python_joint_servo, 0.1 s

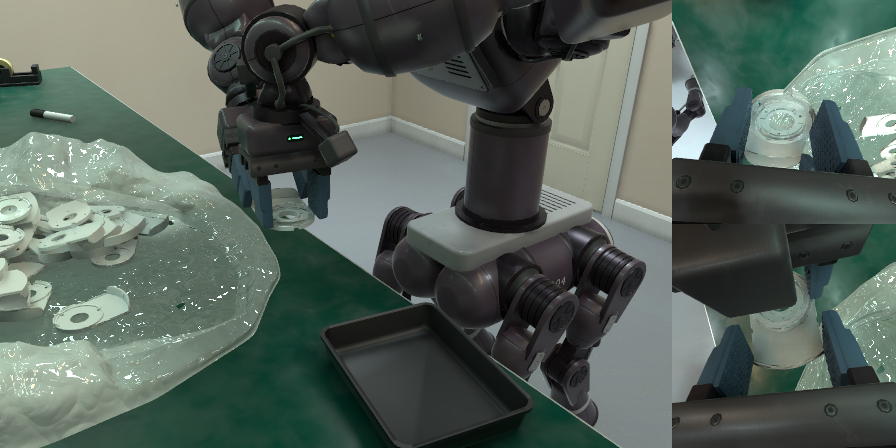R joints 155 24 -125 88 -109 -3 54, 711 242 906, 18 77 -61, 97 -24 0, 59. L joints -33 137 64 96 109 -72 -61, 723 299 904, 0 1 -100, 98 -22 0, 51. Torso joints 74. Camera 1034 853 1188, -50 -75 -43, -83 56 -1
right.servo_j([2.700, 0.414, -2.174, 1.539, -1.896, -0.054, 0.934])
right.gripper.move(0.059)
left.servo_j([-0.580, 2.389, 1.114, 1.684, 1.895, -1.251, -1.068])
left.gripper.move(0.051)
torso.move(0.074)

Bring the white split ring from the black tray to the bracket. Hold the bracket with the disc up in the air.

right.gripper.move(0.049)
left.servo_j([-0.581, 2.387, 1.113, 1.688, 1.892, -1.243, -1.058])
left.gripper.move(0.066)
